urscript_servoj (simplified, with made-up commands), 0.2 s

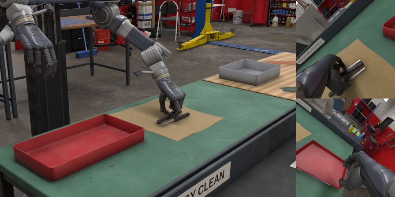R joints 69 74 -49 104 65 -98 19, 474 -354 244, 0 0 -100, 100 0 0, 40, tips 15 19 124, 23 74 125, 6 74 125, -10 40 66, -21 39 59. L joints 25 56 -74 82 26 -74 51, 591 83 17, -1 0 -100, -100 0 1, 3, tips 18 -33 106, 19 -57 108, 7 -45 63, -10 -42 56, -22 -41 51. Torso joints 542. Base. Camera 1428 -901 520, -66 68 -32, 72 70 1
right: servoj([1.1973, 1.2869, -0.8536, 1.8164, 1.1418, -1.7158, 0.3268])
right: rq_move(150)
right: set_thumb([0.015, 0.019, 0.124])
right: set_index([0.023, 0.074, 0.125])
right: set_middle([0.006, 0.074, 0.125])
right: set_ring([-0.010, 0.040, 0.066])
right: set_little([-0.021, 0.039, 0.059])
left: servoj([0.4374, 0.9822, -1.2944, 1.4262, 0.4510, -1.2951, 0.8922])
left: rq_move(248)
left: set_thumb([0.018, -0.033, 0.106])
left: set_index([0.019, -0.057, 0.108])
left: set_middle([0.007, -0.045, 0.063])
left: set_ring([-0.010, -0.042, 0.056])
left: set_little([-0.022, -0.041, 0.051])
set_torso([0.542])
set_base([0.000, 0.000, 0.0000])

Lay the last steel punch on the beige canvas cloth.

right: servoj([1.1978, 1.2858, -0.8542, 1.8169, 1.1411, -1.7153, 0.3265])
right: rq_move(149)
right: set_middle([0.006, 0.075, 0.125])
left: servoj([0.4401, 0.9727, -1.3005, 1.4204, 0.4417, -1.2825, 0.8943])
left: rq_move(255)
left: set_thumb([0.018, -0.039, 0.103])
left: set_index([0.020, -0.049, 0.104])
left: set_ring([-0.010, -0.042, 0.057])
set_base([0.000, 0.000, -0.0002])
